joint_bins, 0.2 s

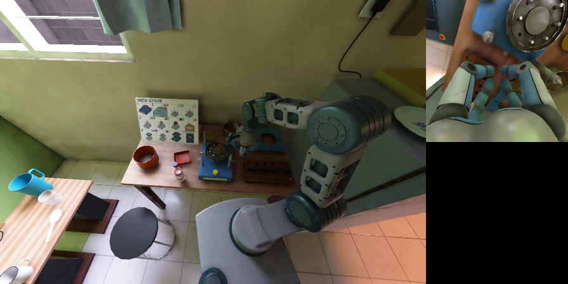R joints 86 -100 13 115 0 52 44, 404 -82 156, 0 0 -100, 87 -49 0, 23, tips 0 -21 157, 21 0 157, 0 21 158, -21 0 157. Torso joints 483. Base. Head -11 52. Camera 13 149 771, 60 -12 -79, -19 -98 0

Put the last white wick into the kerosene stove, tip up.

146 131 117 148 128 117 114 35 128 128 128 128 128 128 128 128 128 128 128 128 128 128 128 128 128 128
